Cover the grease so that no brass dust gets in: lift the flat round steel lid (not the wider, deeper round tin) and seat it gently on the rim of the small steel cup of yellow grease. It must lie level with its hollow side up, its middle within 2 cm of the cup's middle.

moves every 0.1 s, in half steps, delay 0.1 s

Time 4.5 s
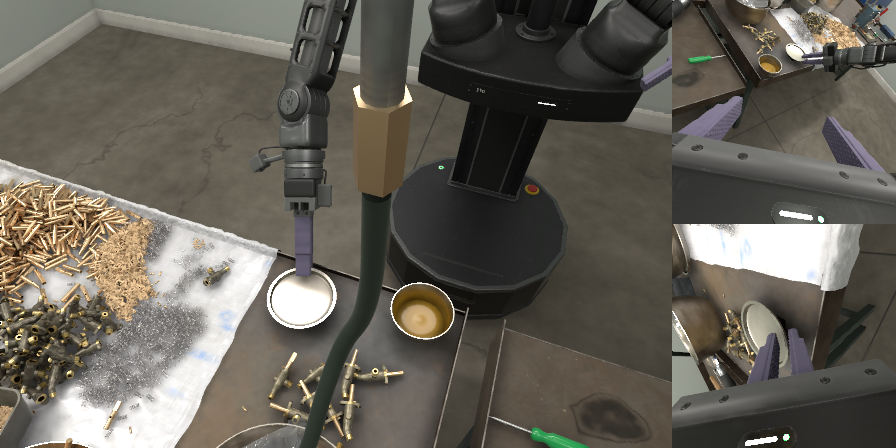C551 R483652350498570428503572570011e516545450 L606591366422560482462478590110e686522454

hold
hold
hold
R506482500
R513464499
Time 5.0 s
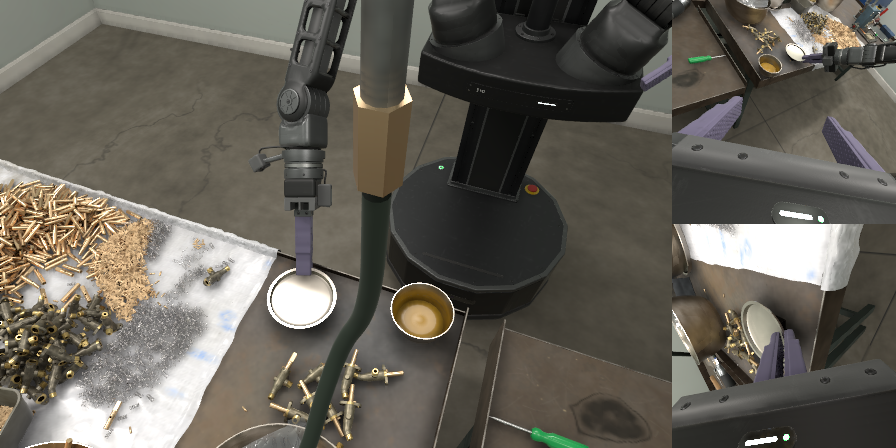C551 R483652350498570428503572570005e516545450 L606591366422560482462478590110e686522454

R523450497
R534444497500498500500
R554452494500496500500
R571466489500496500500
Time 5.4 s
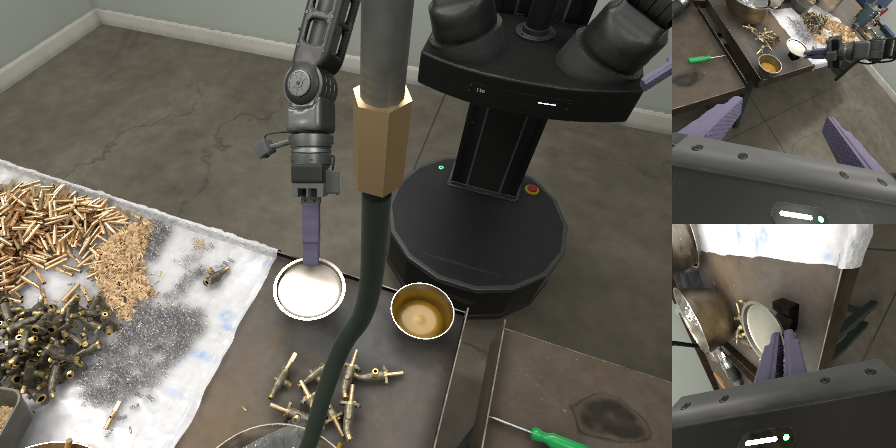C551 R488643349498570428502572570005e520539453 L606591366422560482462478590110e686522454

R582482486500496500500
R586496487500496500500
R586500487500496500500e516494496
R583504487500496500500
